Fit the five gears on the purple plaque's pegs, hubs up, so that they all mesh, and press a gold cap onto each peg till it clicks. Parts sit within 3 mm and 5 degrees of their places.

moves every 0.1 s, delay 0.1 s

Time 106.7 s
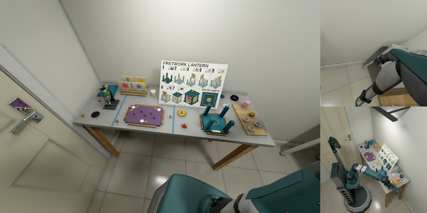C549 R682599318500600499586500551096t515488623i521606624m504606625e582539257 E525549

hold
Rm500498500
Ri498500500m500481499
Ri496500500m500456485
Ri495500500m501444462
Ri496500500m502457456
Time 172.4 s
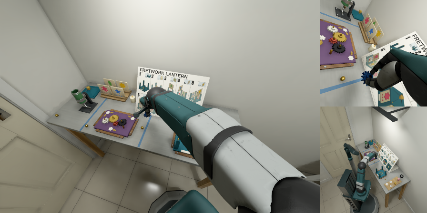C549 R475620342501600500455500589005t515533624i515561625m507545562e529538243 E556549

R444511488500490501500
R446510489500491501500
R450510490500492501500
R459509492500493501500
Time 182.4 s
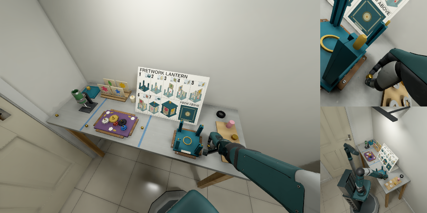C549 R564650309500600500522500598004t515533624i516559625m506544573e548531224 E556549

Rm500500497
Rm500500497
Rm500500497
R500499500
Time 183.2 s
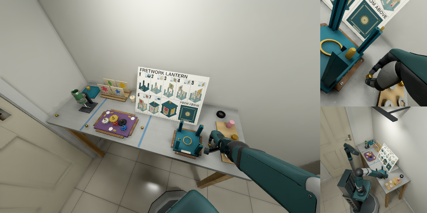C549 R564645309500600500522500597003t515534624i516559625m507544566e548531220 E556549

R520459503500505500500
R532465505500508500500m500501498
R542479507499510500500
R546492507500511500500
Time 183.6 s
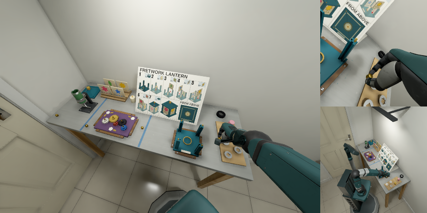C549 R573629311500600500531500595003t515534624i516559625m507544563e545530211 E556549

R542501506500509500500
R533504504500507499500
R522506501500504499500
R513506500
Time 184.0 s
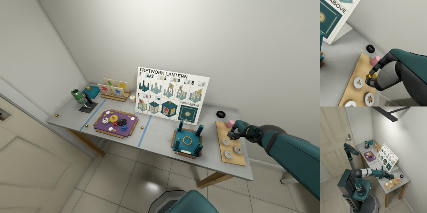C549 R588629314500600500541500591004t515534624i516559625m507545563e548530217 E556549

R507504500500501500500
R504502500500501500500
hold
R500501499
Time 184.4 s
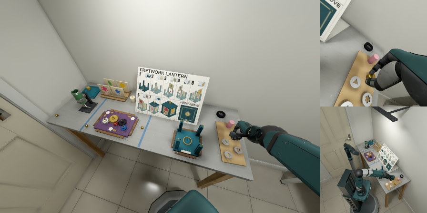C549 R590631314500600500543500590004t515534624i516559625m507545563e549531219 E556549

hold
Rt502510497
B500500499
B500500493
B500500480
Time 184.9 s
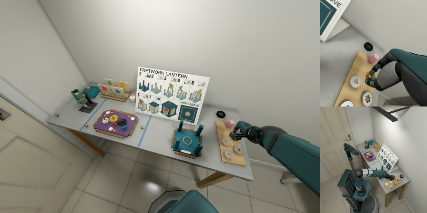C549 R590631314500600500543500590004t516534624i516559625m507545563e550531219 E556549

R501500500 B500500465
B500500451
R501500499 B500500439
B500500431
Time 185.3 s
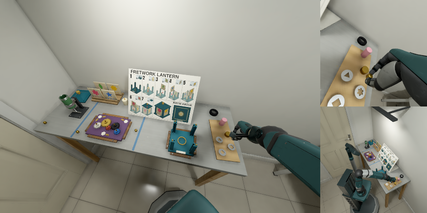C549 R590631314500600500543500590004t516534624i516559625m507545563e550531218 E556549

B500500425
B500500422
B500500422
B500500426
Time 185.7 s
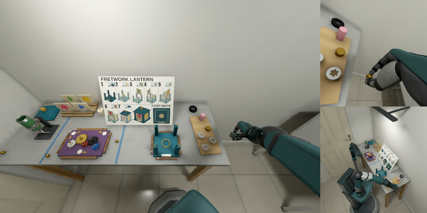C549 R590631313500600500543500590004t516534624i516559625m507545563e550531219 E556549

B500500432
B500500440
B500500452
B500500465
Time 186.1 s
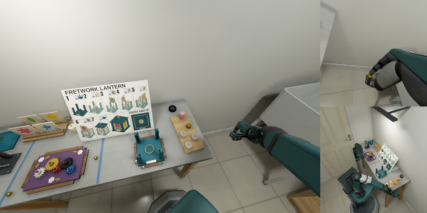C549 R590631313500600500543500590004t516534624i516559625m507545563e549531219 E556549

R500500500 B500500481
B499500493
R499500501 B495500500
B488500501
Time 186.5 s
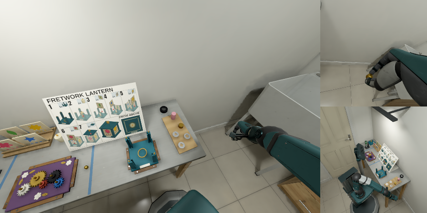C549 R590631313500600500543500590004t516534624i516559625m507545563e549531219 E556549

R499499499 B481500500
B475500500
B469500499
B463500499
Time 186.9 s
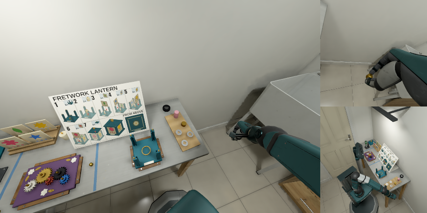C549 R590631314500600500543500590004t516534624i516559625m507545563e549531219 E556549

B457500498
B451500499
B446500499
B441500499
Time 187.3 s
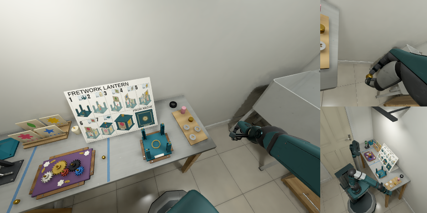C549 R590631313500600500543500590004t516534624i516559625m507545563e549531219 E556549

B437500498
B434500498
B431500499
B427500499
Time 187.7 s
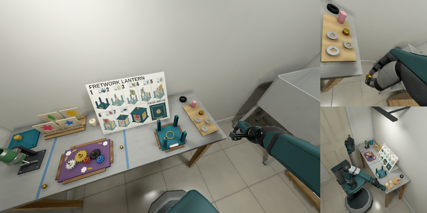C549 R590631314500600500543500590004t516534624i516559625m507545563e549531219 E556549

B425500499
B424500498
B423500498
B421500498
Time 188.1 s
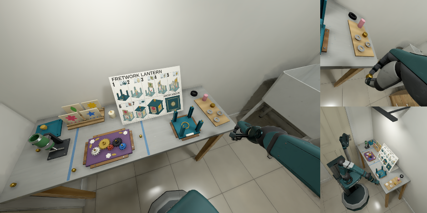C549 R590631313500600500543500590004t516534624i516559625m507545563e549531219 E556549

B422500499
B423500499
B424500499
B425500498
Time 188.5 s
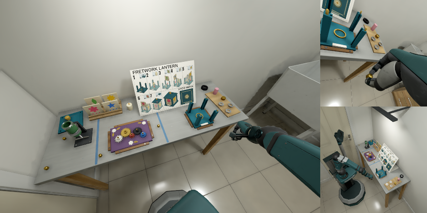C549 R590631313500600500543500590004t516534624i516559625m507545563e546531217 E556549

R500500500 B428500498
B432500498
B435500499
B439500499
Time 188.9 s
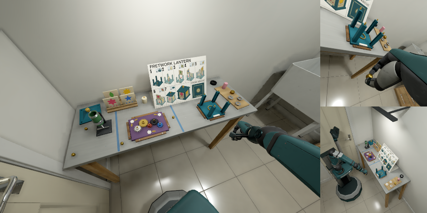C549 R590631314500600500543500590004t516534624i516559625m507545563e550531219 E556549

B443500499
B448500499
B453500499
B459500499
